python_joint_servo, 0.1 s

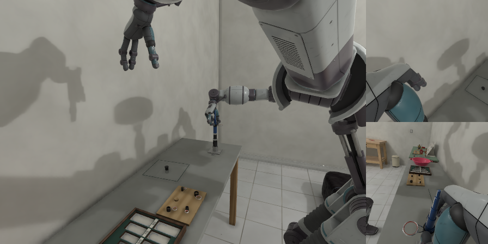R joints 81 51 -63 79 116 -86 -54, 669 -281 207, -38 8 -92, 12 99 4, 13, tips 25 33 134, 26 78 136, 9 56 79. L joints 31 110 17 119 101 -72 34, 543 425 638, 0 0 -100, -100 0 0, 119, tips 21 14 152, 30 -130 154, 6 -130 154. Torso joints 496. Camera -7 860 622, 63 -73 -28, -77 -64 -5
right.servo_j([1.411, 0.894, -1.101, 1.387, 2.031, -1.505, -0.941])
right.gripper.move(0.013)
right.move_thumb(0.025, 0.033, 0.134)
right.move_index(0.026, 0.078, 0.136)
right.move_middle(0.009, 0.056, 0.079)
left.servo_j([0.547, 1.927, 0.292, 2.071, 1.767, -1.252, 0.601])
left.gripper.move(0.119)
left.move_thumb(0.021, 0.014, 0.152)
left.move_index(0.030, -0.130, 0.154)
left.move_middle(0.006, -0.130, 0.154)
torso.move(0.496)

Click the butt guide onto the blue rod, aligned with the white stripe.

right.servo_j([1.410, 0.894, -1.102, 1.388, 2.030, -1.505, -0.940])
right.gripper.move(0.021)
right.move_thumb(0.025, 0.026, 0.134)
right.move_index(0.025, 0.087, 0.135)
right.move_middle(0.009, 0.055, 0.083)
